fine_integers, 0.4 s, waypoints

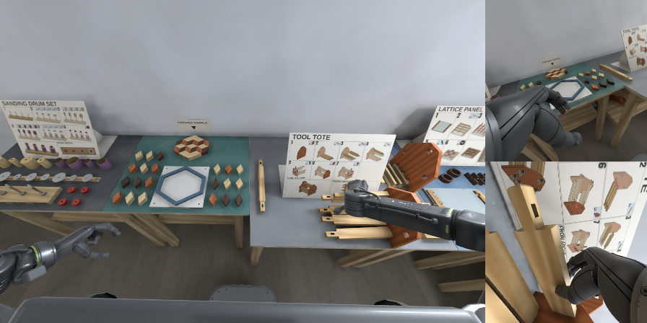R 478 -460 108, 2 -71 -70, 100 0 3, 13, tips 13 26 104, 20 51 105, 6 52 105, -8 33 50, -17 32 46. L 253 380 205, -1 -51 -86, -100 2 0, 42, tips 13 -12 105, 20 -67 105, 5 -67 105, -8 -34 55, -18 -33 50. Base. Camera 128 2 738, 63 1 -78, 2 -100 0
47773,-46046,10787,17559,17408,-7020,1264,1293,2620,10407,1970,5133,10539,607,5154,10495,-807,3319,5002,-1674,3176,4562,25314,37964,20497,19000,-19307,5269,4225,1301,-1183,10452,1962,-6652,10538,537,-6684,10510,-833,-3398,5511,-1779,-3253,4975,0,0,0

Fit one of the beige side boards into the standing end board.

47729,-45743,10372,17313,17146,-7315,0,1584,5134,9369,1762,3794,10040,482,3974,9979,-825,3338,4953,-1663,3264,4590,25269,38005,20494,19041,-19350,5178,4208,1293,-1206,10450,1960,-6665,10539,534,-6723,10506,-838,-3414,5516,-1720,-3290,4889,-1,-9,-2
